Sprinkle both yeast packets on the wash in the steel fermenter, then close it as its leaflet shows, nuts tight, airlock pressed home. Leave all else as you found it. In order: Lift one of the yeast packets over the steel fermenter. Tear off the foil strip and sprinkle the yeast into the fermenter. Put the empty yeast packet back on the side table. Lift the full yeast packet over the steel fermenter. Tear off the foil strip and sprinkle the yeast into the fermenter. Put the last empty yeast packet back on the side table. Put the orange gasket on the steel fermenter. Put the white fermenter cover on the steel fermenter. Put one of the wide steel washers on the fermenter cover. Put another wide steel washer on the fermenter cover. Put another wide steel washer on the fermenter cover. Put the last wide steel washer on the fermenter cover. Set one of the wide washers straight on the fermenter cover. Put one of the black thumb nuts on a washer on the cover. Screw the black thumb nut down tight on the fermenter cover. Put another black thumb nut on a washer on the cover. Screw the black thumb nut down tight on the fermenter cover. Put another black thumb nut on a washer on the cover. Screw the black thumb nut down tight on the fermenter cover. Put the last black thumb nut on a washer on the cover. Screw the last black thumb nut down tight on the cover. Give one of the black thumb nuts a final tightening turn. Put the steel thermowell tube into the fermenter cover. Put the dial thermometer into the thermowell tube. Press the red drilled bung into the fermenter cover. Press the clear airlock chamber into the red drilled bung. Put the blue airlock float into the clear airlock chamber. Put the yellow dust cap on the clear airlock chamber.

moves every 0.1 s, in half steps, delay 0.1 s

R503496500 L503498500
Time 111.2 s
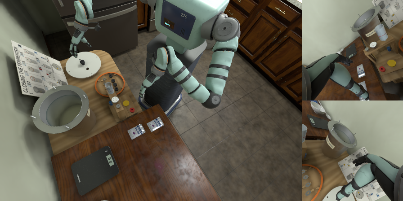C563 R416646397500600500436500423081t513490603i518589604m503590605e431587488 L507653343500600500564500577081t513510603i518411604m503410605e582635323

R503490500 L503490500e501472487
R504474501e500496503 L503474503e503424473
R504458501e502488504 L503458503e504392471
R503454503e503482503 L504454501e506390478
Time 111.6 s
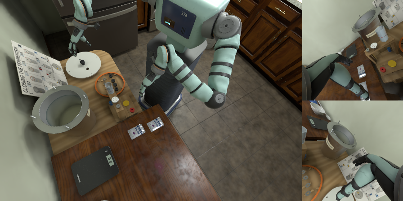C563 R416641397500600500436500423081t513490603i518589604m503590605e432585489 L507648343500600500564500577081t513510603i518411604m503410605e582621318

R503462503e500484500 L504462501e505404486
R503476500e501496499 L503476500e502426489
R501492499e500506497 Le500456492
hold
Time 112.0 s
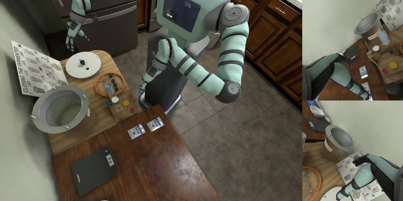C563 R416636397500600500436500423081t513490603i518589604m503590605e432583489 L508643343500600500564500577081t513510603i518411604m503410605e582605316

hold
hold
hold
B501501503
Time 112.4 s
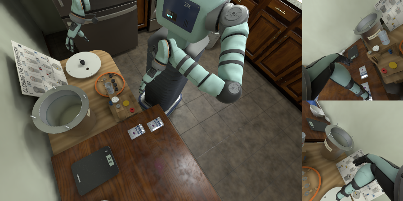C563 R416636397500600500436500423081t513490603i518589604m503590605e432583489 L507644343500600500564500577081t513510603i518411604m503410605e582605316

R504496501 B506505515
B513510532
B519516548
B522519556
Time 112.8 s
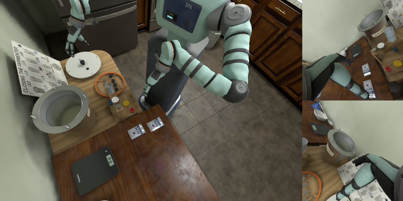C563 R420636380500600499443500418081t513490603i518589604m503590605e427583471 L516643334500600499557500582081t513510603i518411604m503410605e593605312

B522519557
B519516550
B514512536
B506506517
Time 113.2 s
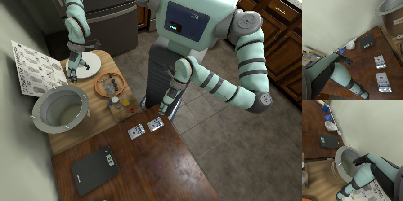C563 R430636348500600501455501411081t513490603i518589604m503590605e424583446 L530644316500600501545499589081t513510603i518411604m503410605e608605309

hold
hold
hold
hold
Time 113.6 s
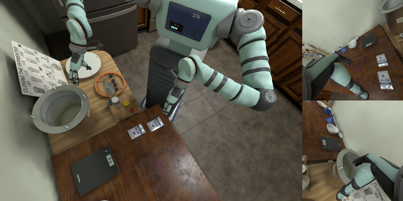C563 R431635348500600500456500410081t513490603i518589604m503590605e424583441 L532643318500600500544500590081t513510603i518411604m503410605e611604308

hold
hold
hold
hold
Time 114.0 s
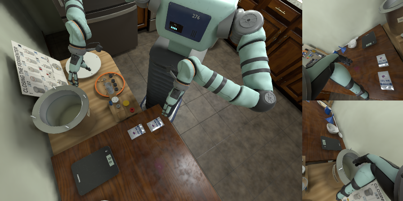C563 R431636346500600500456500410081t513490603i518589604m503590605e423583440 L532644316500600500544500590081t513510603i518411604m503410605e611605308

hold
hold
hold
hold
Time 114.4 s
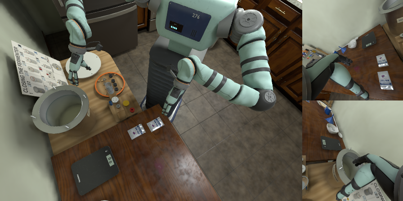C563 R431636347500600500456500410081t513490603i518589604m503590605e423583440 L532643317500600500544500590081t513510603i518411604m503410605e611605308

hold
hold
hold
hold
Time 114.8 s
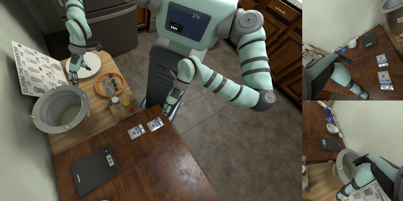C563 R431636347500600500456500410081t513490603i518589604m503590605e423583440 L532643317500600500544500590081t513510603i518411604m503410605e611605308

hold
R504496501 L504496501
R504494501
L504496501
hold
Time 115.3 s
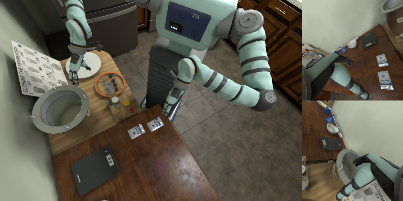C563 R431636347500600500456500410081t513490603i518589604m503590605e423583440 L532643317500600500544500590081t513510603i518411604m503410605e611604308

hold
R517502496500496500500t500502501i500498501m500498500 L500496497500498506500t500498501i500502501m500502500
R535512488500492500500t500505501i500495501m500495500 L497494495502496513500t500493501i500507501m500508500
R553522480500488500500m500495500 L494494489502494518500t500489501i500511501m500512500
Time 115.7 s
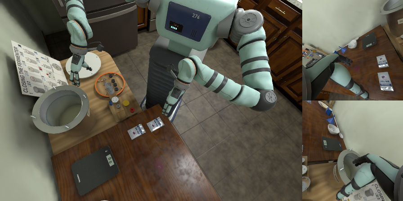C563 R433636346500600500458500409081t513491604i518588605m503589605e423584440 L532643316497600500543501590081t513509604i518412605m503412605e612605308

R568528475500484500500t500504500i500496500m500495500 L491494484504492522500t500487500i500512500m500512500
R581534470500480500500t500513502i500493502 L489494479506490529500t500488500i500511500m500512500
R589540467500478500500t500501500i500499500 L486490477506488532500t500488500i500511500m500512500
R592542467500476500500 L481484470507488534500t500487500i500512500m500512500
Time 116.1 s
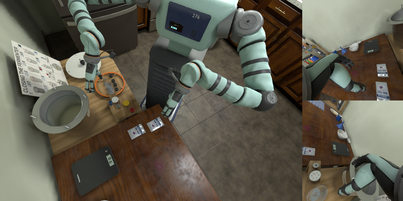C563 R451645339500600500473500404068t513501605i518580606m503583605e424595428 L528642312476597504535505594052t513493605i518429606m504429605e618610311

R590544468500476500500 L475480462507490534500t500494500i500510500m500507500
R588548471500476500500 L469472451510490533500t500496500i500505500m500505500
R586550470499476501500 L464466441512492532500t500497500i500502500m500503500
R585552471499476499500 L461460433512492532500t500489498i500508498m500504499
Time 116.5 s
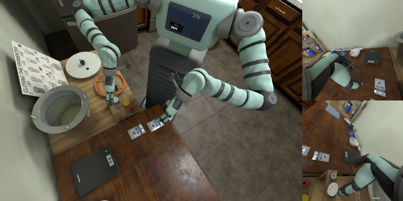C563 R468655333500600501488501401074t513496604i518582605m503583605e427604419 L521637303455589508527505596036t513486605i518438606m504436605e621612312

R584556473499474499500 L458456430512492532500t500499500i500501500m500501500
R581558476500474500500 L460458434511492529500t500492498i500505499m500504499
R581560476500474500500 L466464442510494525500t500503501i500496501m500500501
R580560477499474499500 L475472459507496519500m500499500
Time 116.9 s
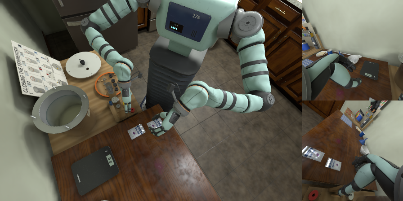C563 R488670326500600501510501401074t513496604i518582605m503583605e437619405 L511627286435575513521501598025t513479604i518442605m504440605e617612312

R581562479499474499500 L483480474505496512500
R580562477497474500500 L491488489i500499500m500499500
R578560476497474500500 L499494499
R580560477500474500500
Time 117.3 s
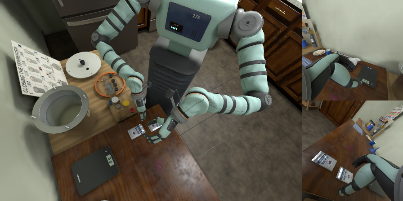C563 R503682321500600500528500404074t513496604i518582605m503583605e446626398 L508625282431571514519499598032t513482605i518438605m504438605e615612311

R577560477500474500500e558518453
R567554479499476499500
R557544481499480499500
R543532488499486499500
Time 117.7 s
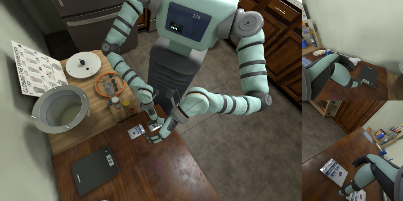C563 R521697315500600500547501412074t513496604i518582605m503583605e461632387 L508625282431571514519499598032t513483605i518439605m504438605e615612311

R529520494500492500500
R513508498500496500500
hold
hold
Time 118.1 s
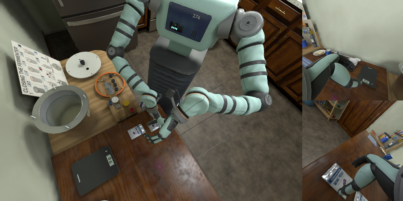C563 R525700314500600501551501414074t513496604i518582605m503583605e465633385 L508625282431571514519500598032t513483605i518439605m504438605e615612311

hold
hold
R500498503
hold
hold
R497498503 L499496504
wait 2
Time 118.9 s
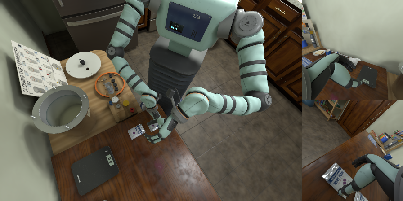C563 R525700314500600500550500414074t513496604i518582605m503583605e465633385 L508625283431571514519499598032t513483605i518439605m504438605e615612311

hold
R500514503
R500532503
R500538503499502499500
R500536503
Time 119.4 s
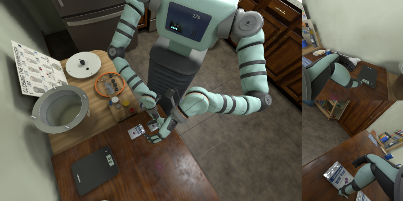C563 R524704314500600501550501414074t513496604i518582605m503583605e466634385 L508625283431571514519499598032t513483605i518439605m504438605e615612311

R499532501
R499526501
R500514503
hold
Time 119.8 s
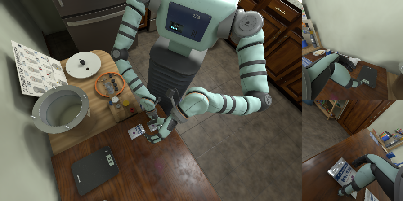C563 R524712314500600500550500413074t513496604i518582605m503583605e471637386 L508625283431571514519499598032t513483605i518439605m504438605e615612311

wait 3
R499496501
hold
R499496501
hold
hold
R500496503t500503500i500497500m500497500
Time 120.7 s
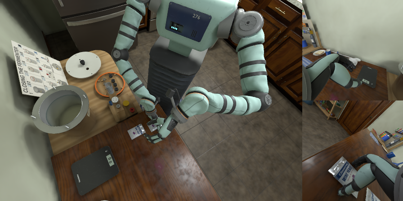C563 R524712314500600500550500413074t513496604i518582605m503583605e470637386 L508625283431571514519499598032t513483605i518439605m504438605e615612311

Rt500505500i500495500m500495500
Rt500505500m500495500
Rt500505500i500496500m500495500
Rt500505500i500495500m500495500
Rt500505500m500495500
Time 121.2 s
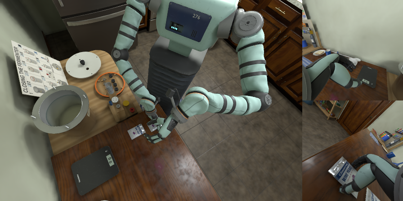C563 R524712314500600500550500413063t513501604i518577605m504577605e470637386 L508625283431571514519499598032t513483605i518439605m504438605e615612311

Rt500505500i500495500m500495500
Rt499500500i500501500m500498500
Rt500504500i500498500
Rt500507500i500496500m500498500
R499498504
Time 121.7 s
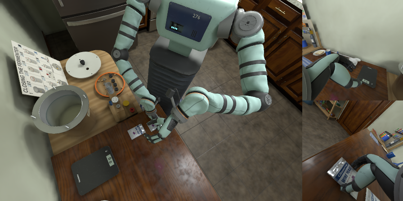C563 R524712314500600500550500413056t513505604i518574605m504573605e470637386 L508625283431571514519500598032t513483605i518439605m504438605e615612311

R495498517
R492498533t500506500i500496500m500497500
R488500549
R486500560i500495500m500497500
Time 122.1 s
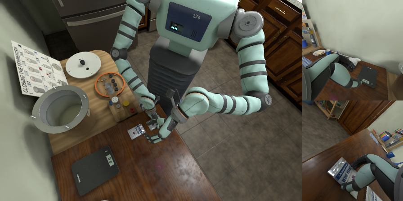C563 R523712318500600500550499413052t512508604i518572605m504573605e466639391 L508625282431571514519499598032t513483605i518439605m504438605e615613311

R487500566500498500500
R485500567
R485500565
R486500560
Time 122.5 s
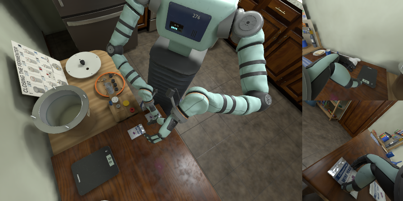C563 R520712330500600499551499414052t512508604i518572605m504572605e460641400 L508625283431571514519500598032t513483605i518439605m504438605e615613311

R489500552
R492500539
R497500521e490494505
Re494494495
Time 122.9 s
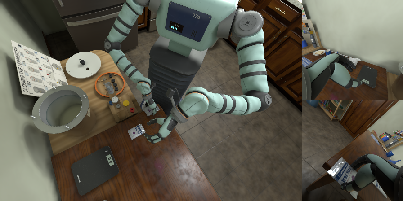C563 R518712340500600499550499414052t512508604i518571605m504572605e456643409 L508625283431571514519500598032t513483605i518439605m504438605e615613311

R500500503
hold
hold
hold
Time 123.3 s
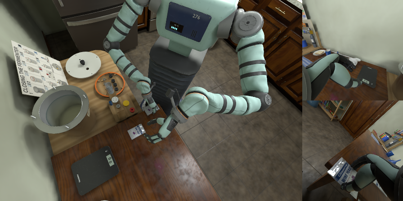C563 R518712341500600499550499414052t512508604i518571605m504572605e455642409 L508625283431571514519499598032t513483605i518439605m504438605e615613311

R500498503t501503500i500498500m500499500
R500496503t500499500i500499500m500499500
Ri500501500m500501500
Rt500498500i500502500m500502500
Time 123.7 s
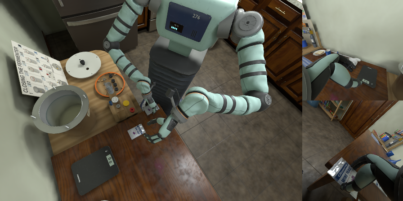C563 R518712341500600500550499414053t513506604i518572605m504572605e455642409 L508625283431571514519499598032t513483605i518439605m504438605e615613311

R499496504496498499500t500498500i500503500m500503500
R497496506491498495500t500497500i500503500m500504500
R495498509484500491500t500494500i500506500m500506500
R493500510478502486500
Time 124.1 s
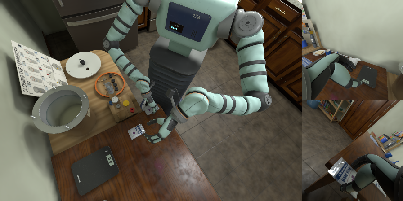C563 R517711342503600495551494414059t512504605i518575605m503576605e454642410 L508625283431571514519499598032t513483605i518439605m504438605e615613311

R492500515472500483500t500496500
R492502515469500483500
R495502512469500483500
R496500507469500483500
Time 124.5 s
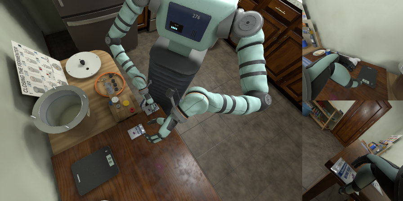C563 R516712344517595472548467419068t512499605i518579605m503580605e456648427 L508625283431571514519500598032t513483605i518439605m504438605e615613311

R497500506469500483500
R497500506469500480500
R497500506469500480500
R499500507469500483500
